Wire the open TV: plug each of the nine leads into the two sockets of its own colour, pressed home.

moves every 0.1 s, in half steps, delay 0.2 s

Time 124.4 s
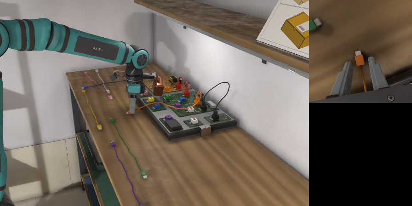C525 R475654561490600498487500599030

hold
hold
hold
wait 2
R502470502504500494500
R508442506507500484500
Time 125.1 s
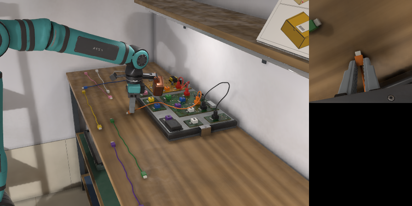C525 R475654561490599498487500599013

R519408517512498469500
R533388530512496455500
R548380549513496441500
R563384565514494433500
R578408584514492429500
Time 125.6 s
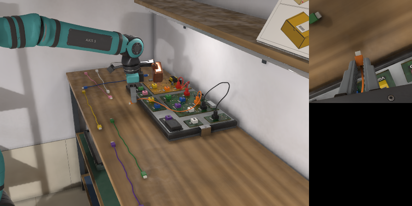C525 R481636567515599505485497599013

R589438601514488429500
R598474615514486433500
R602502623513482437500
R598518625513480445500
R592520621512478453500
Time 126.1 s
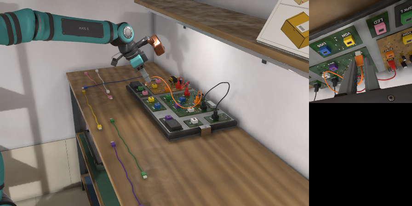C525 R499628587556582515476498597013

R580518608510480462500
R569518592509484472500
R547528563505488484500
R526540533
R511534513
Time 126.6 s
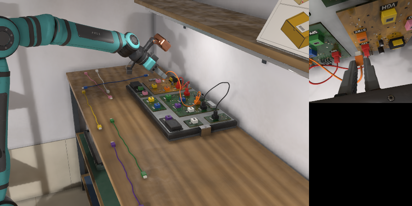C525 R513632605569567526465499594013

R504520502
R500508500498498500500
hold
hold
R500498498500500500500
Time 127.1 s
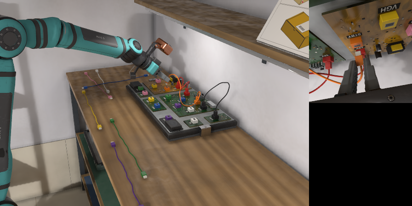C525 R514636606569567527464500593013

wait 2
R500508500500500500507
R502516500
R502520502
R504514500
R506508500
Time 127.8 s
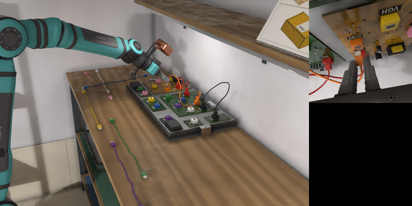C525 R515638606569567527464500593013

R508502500500500500507
R506502502
R502502500
R492502496
R484502493
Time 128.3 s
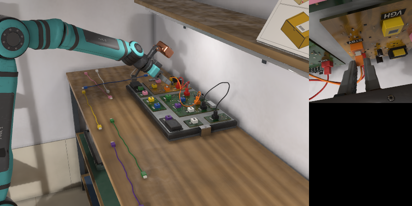C525 R515640607569567527464500593014

hold
R486500493
R492500496
hold
hold
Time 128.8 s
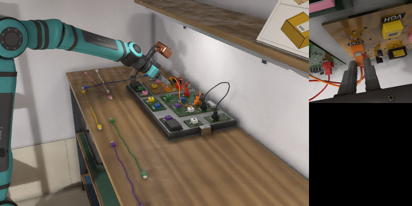C525 R514640606570566527464500593014

hold
R498502498497500510490
R500506500493500516500
R502514500493500518500
R500520500495500512500
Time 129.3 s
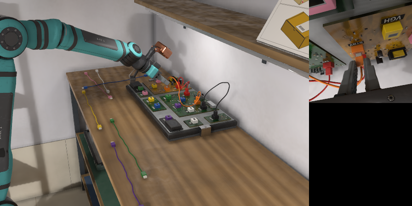C525 R514640606568568527464500593013

R498522498500500498500
R496522498505500486500
R496522498509500478500
R494518496509500478500
R496510498502500494500
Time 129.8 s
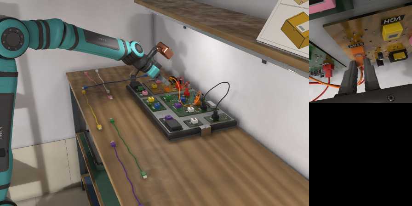C525 R514641606570566527464500593013

R500506498495500512500
R500506500493500518500
R500506500495500514500
hold
hold
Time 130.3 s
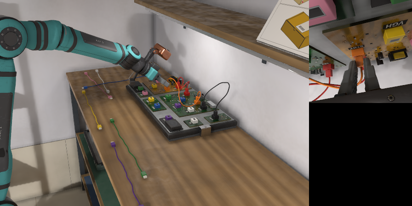C525 R514642606570566527464500593013

hold
hold
R498502498498500502517
R498498498
R500494498500500502500
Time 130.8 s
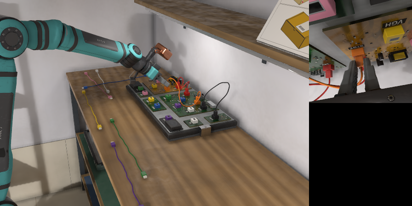C525 R514642606569567527464500593030

R494486496
R480470491502498498500
R461448484504498496500
R439422475508496494500
R426406468512496495500
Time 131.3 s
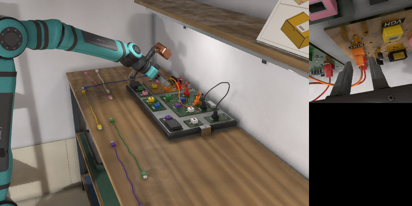C525 R511638605569566528463500593030

R420402462522506505500
R418410452531518520500
R425434432536534534500
R434464412538544546500
R443496401537552556500
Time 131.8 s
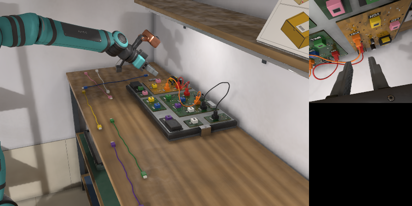C525 R496621596567567533473480594030

R447518397535556560500
R447532399533558564500
R445534401529558566500
R443536403527558565500
R439534403525556567500
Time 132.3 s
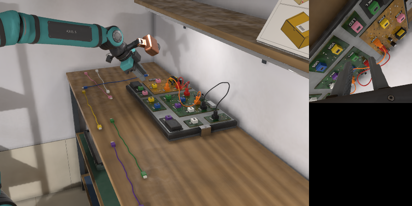C525 R485625576547583529522457588030

R437534403525556567500
R435534402523558567500
R433534400521558567500
R431534400519556567500
R431534396517554565500
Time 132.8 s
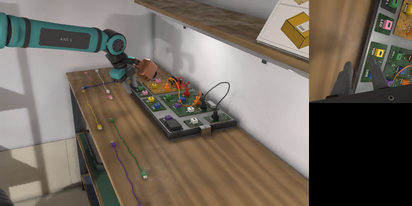C525 R473632558518593531570465562030

R433534398515550559500
R439534403511546551500
R446536413508538544500
R459540438504528534500
R470542462501516526500
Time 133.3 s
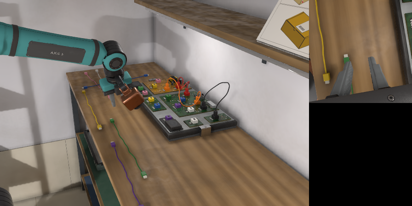C525 R461639539496592539594491533030

R483532483499508516500
hold
R494506498
hold
hold
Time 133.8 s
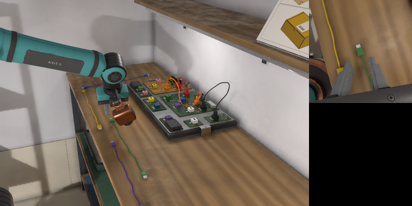C525 R458644536489591539596500528030

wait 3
R500498500
hold
hold
R499522510500490502500
R497542518500484502500
R497554524500484502500
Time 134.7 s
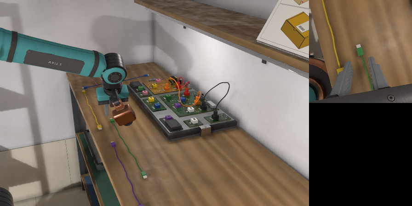C525 R458646537488591539595500530030

R495548520
R493536516
R493526510
hold
hold
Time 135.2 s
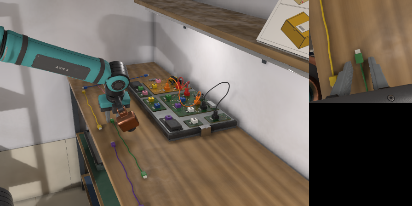C525 R457655541485591538594501535030

R498502502
hold
R498500500500500500470
hold
hold
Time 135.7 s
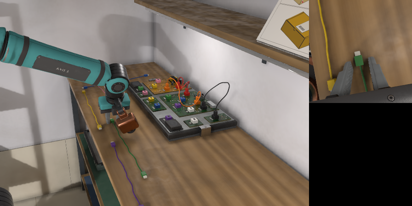C525 R457655541485591538594501535014

hold
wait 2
R502472506500496492500
R505450514501492484500
R514438539497480472500
R521444563492468464500
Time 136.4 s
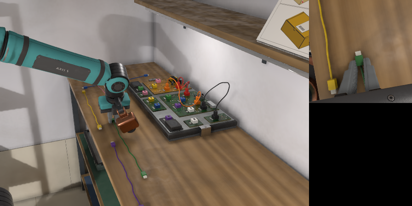C525 R458651542488592538593496537013

R528456586484456455500
R529464594481450449500
R527466596477446445500
R525468591477444443500
R523470591477442443500
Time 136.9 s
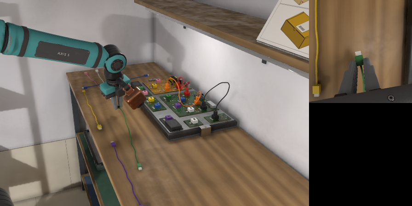C525 R463643558508596525572477565013

R523470589477442441500
R523470589477442441500
R525470589477442441500
R527470590477442441500
R529468592477442443500
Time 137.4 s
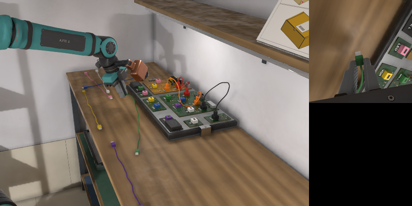C525 R468639574534592518534470589013

R533466596477444443500
R537466600477444443500
R541468602479448447500
R545472600479452451500
R549484593482460459500
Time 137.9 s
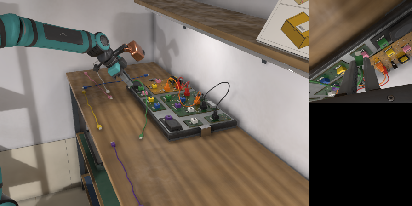C525 R476632595561576523484484597013

R546500578484468467500
R535520554485478479500
R520532531489486489500
R509528513492492496500
hold
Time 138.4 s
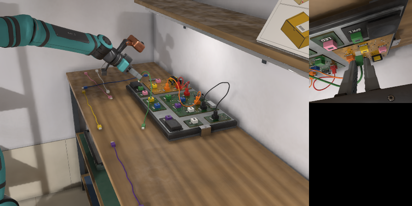C525 R483634607569567527465498594013

R500506498
hold
hold
hold
hold
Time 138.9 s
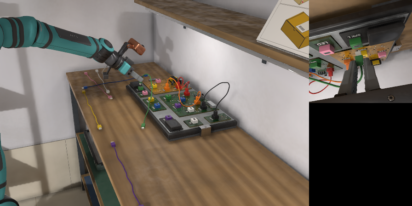C525 R484636608569567527464500593013

hold
hold
hold
hold
R500506496500500500507
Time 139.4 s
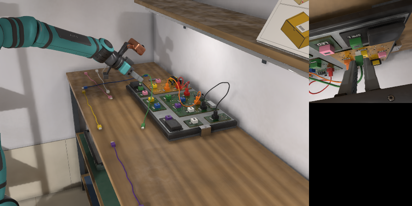C525 R484636608569567527464500593013

R500514496
R502518498
R502514500
R506508500
R508504500
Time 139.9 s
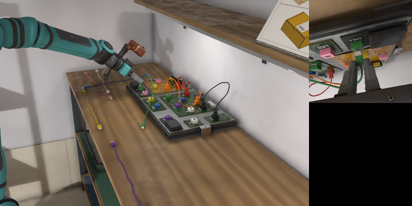C525 R484639608569567527464500593013

R506502500
R504502500
R494502496
R486502493
R484502493
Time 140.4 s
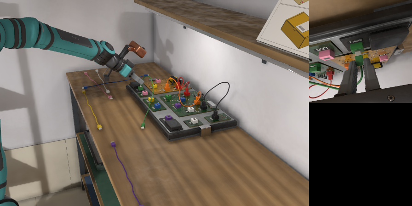C525 R484639608569567527464500593013

R486502493
R490502493500500502507
hold
hold
R498500498
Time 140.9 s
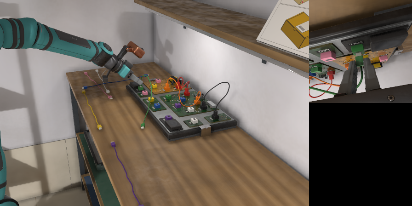C525 R483640607570566527464500593013

hold
hold
hold
hold
hold
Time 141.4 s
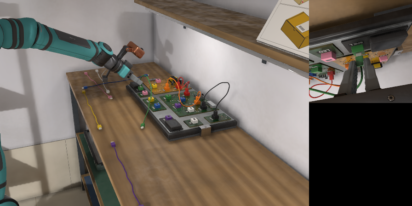C525 R483640607569567527464500593013

hold
R500502498496500508490
R500504500493500516500
R500512500493500518500
R500520500495500512500
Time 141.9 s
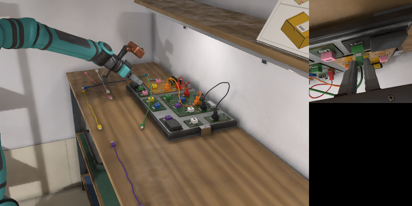C525 R483640607567570526464500593013

R498522498500500498500
R498524496505500486500
R496522496507500476500
R496520496509500478500
R498512498502500492500
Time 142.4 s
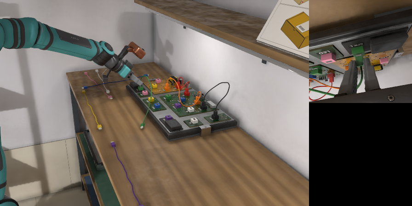C525 R483641607570566527464500593013

R500506498495500512500
R502506500493500518500
hold
hold
R500504498498500504500
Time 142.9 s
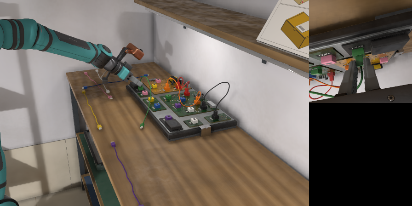C525 R483641607570566527464500593013

hold
hold
hold
hold
hold
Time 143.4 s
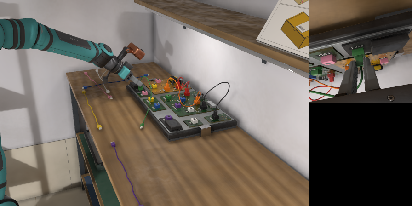C525 R483641607569567527464500593013

hold
hold
hold
hold
hold
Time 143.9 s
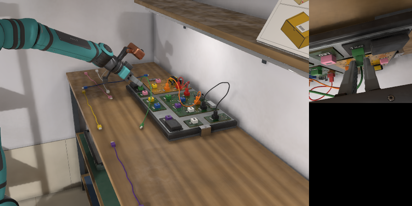C525 R483641607569567527464500593013

hold
hold
hold
hold
hold
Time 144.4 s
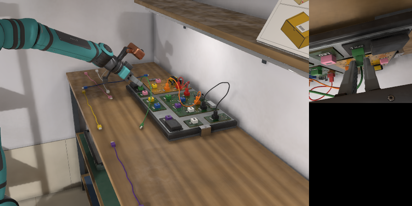C525 R483641607569567527464500593013

hold
R500500498500500500517
R500496498
hold
R496488498
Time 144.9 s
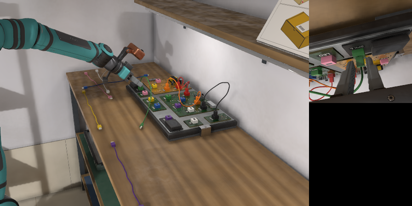C525 R483642607569567527464500593030

R485470489502500500500
R473450477502498500500
R463444438490494503500
R463454398474490509500
R477478369455484516500
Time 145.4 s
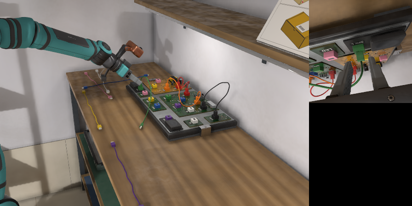C525 R479635603568568527462502593030

R493496355441476523500
R509508356434468529500
R517510363432460535500
R523512369436454539500
R527510375440448543500
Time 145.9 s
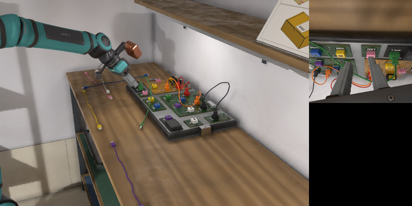C525 R478634578555583510447526581030

R528510379447444547500
R530510379455440552500
R530508379465440554500
R528508377473444553500
R524508383482452547500
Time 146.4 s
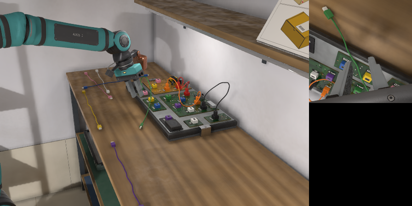C525 R484637555526596494414526544030

R520514393488462541500
R512524417492474534500
R507532440495484526500
R502526466495492516500
hold
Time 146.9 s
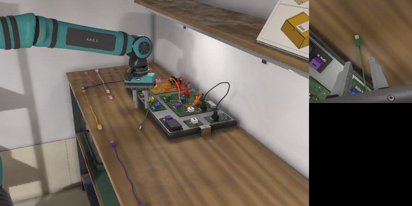C525 R487641535500599489402502518030

hold
hold
hold
hold
hold
